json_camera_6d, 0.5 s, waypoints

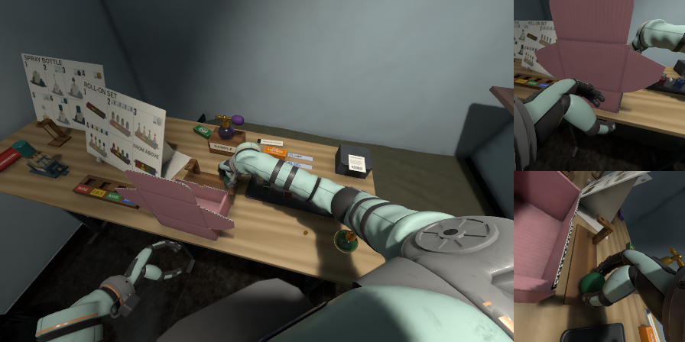R -103 31 741, -1 64 77, -71 -55 44, 44, tips 13 11 105, 17 67 105, 3 69 105. L -193 213 488, 66 26 70, 34 73 -59, 39, tips 12 -14 104, 20 -65 105, 5 -66 105. Base. Head -24 48. Camera 652, 2 -64 -77
{"right": {"position": [-0.103, 0.031, 0.741], "rotation": [-0.700, 0.546, -0.461, -0.714, -0.546, 0.438], "gripper": 0.044, "thumb": [0.013, 0.011, 0.105], "index": [0.017, 0.067, 0.105], "middle": [0.003, 0.069, 0.105]}, "left": {"position": [-0.193, 0.213, 0.488], "rotation": [0.668, -0.631, -0.394, 0.339, 0.729, -0.594], "gripper": 0.039, "thumb": [0.012, -0.014, 0.104], "index": [0.020, -0.065, 0.105], "middle": [0.005, -0.066, 0.105]}, "base": [0.000, 0.000, 0.000], "head": [-0.421, 0.837]}

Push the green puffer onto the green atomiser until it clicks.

{"right": {"position": [-0.104, 0.030, 0.741], "rotation": [-0.693, 0.547, -0.469, -0.720, -0.546, 0.428], "gripper": 0.030, "thumb": [0.013, 0.017, 0.105], "index": [0.018, 0.057, 0.106], "middle": [0.004, 0.059, 0.105]}, "left": {"position": [-0.192, 0.213, 0.488], "rotation": [0.670, -0.629, -0.394, 0.338, 0.731, -0.593], "gripper": 0.039, "thumb": [0.012, -0.013, 0.104], "index": [0.020, -0.065, 0.105], "middle": [0.006, -0.065, 0.105]}, "base": [0.000, 0.000, 0.000], "head": [-0.418, 0.836]}
